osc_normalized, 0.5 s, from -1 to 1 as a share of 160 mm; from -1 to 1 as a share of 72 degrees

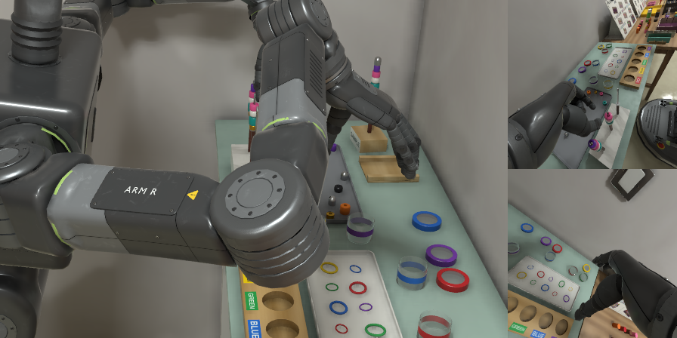R 471 -98 1055, 0 0 -100, 100 0 0, 96, tips 15 -12 123, 21 106 124, 4 106 125, -13 107 122, -28 104 102. L 395 358 942, -26 -28 -93, -74 67 0, 11, tips 15 -29 125, 15 -65 126, 6 -43 74, -10 -40 66, -21 -39 60. Base. Camera 235 -1071 1584, 8 87 -48, 100 -7 4

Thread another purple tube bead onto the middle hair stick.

[0.003, 0.001, -0.001, 0.000, 0.000, 0.000, -1.00, 0.000, 0.000, 0.000, 0.000, 0.000, 0.000, 0.000, 0.000, 0.000, 0.000, 0.000, 0.000, 0.000, 0.000, 0.000, 0.320, 0.120, -0.316, 0.003, -0.002, 0.260, 0.81, 0.000, 0.000, 0.000, 0.000, 0.000, 0.000, 0.000, 0.000, 0.000, 0.000, 0.000, 0.000, 0.000, 0.000, 0.000, 0.000, 0.000, 0.000]
